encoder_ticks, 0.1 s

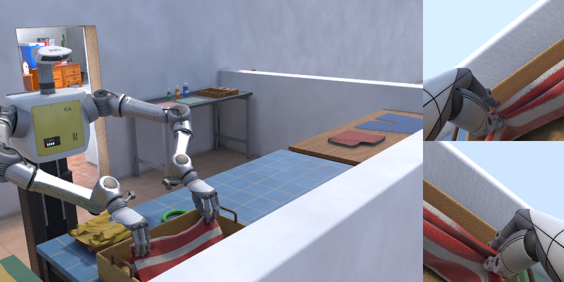R joints 77 37 -98 79 22 -49 100, 838 -101 122, 30 0 -95, 95 0 30, 2, tips 16 37 136, 26 55 136, 2 55 136, -12 51 131. L joints 73 46 -94 82 20 -44 96, 838 184 123, 30 0 -95, -95 0 -30, 0, tips 17 -40 135, 26 -55 136, 4 -55 136, -11 -52 131. Torso joints 748. Base. Camera 1817 -759 810, -68 68 -28, 71 70 -3
2922,2470,934,2951,2297,1495,3190,2,16,37,136,26,55,136,2,55,136,-12,51,131,2873,2569,976,2981,2272,1545,3141,0,17,-40,135,26,-55,136,4,-55,136,-11,-52,131,748,0,0,2048

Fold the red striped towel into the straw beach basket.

2922,2474,915,2974,2319,1488,3193,0,22,82,115,19,31,124,6,42,129,-11,52,132,2868,2573,966,3003,2297,1535,3133,0,22,-80,115,19,-33,125,5,-41,129,-11,-52,131,750,0,0,2048
